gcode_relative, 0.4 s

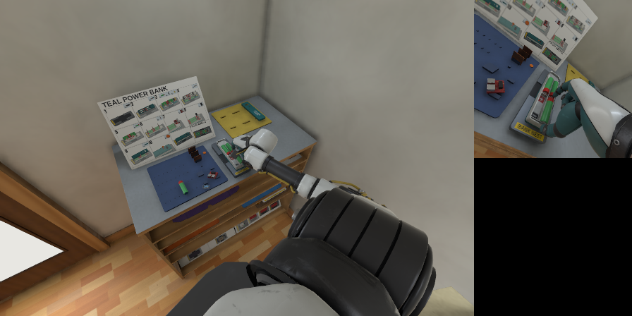R 446 -483 884, 12 -3 -99, 96 -24 13, 46, tips 15 7 125, 16 90 125, 6 45 63, -10 43 56, -22 42 51. Base. Head -46 48. Camera 48 -62 1523, 46 -48 -75, -71 -70 0

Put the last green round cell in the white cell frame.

G91 G1 X1.2 Y3.2 Z3.9 A0.0 B0.0 C0.0 S51.1
M100 (thumb) 0.0 -1.5 0.0
M100 (middle) 0.0 -0.6 7.7
M100 (ring) 0.1 -1.7 5.4
M100 (little) -0.1 -1.7 4.0
